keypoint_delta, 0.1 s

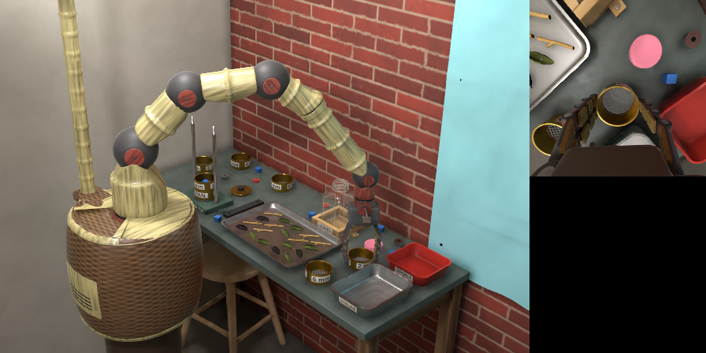R 295 1247 1945, 0 100 0, 100 0 3, 79. Base. Camera 2046, 0 45 89, 100 0 0

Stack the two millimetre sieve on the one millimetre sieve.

R500494500512500500489500500 B500500500
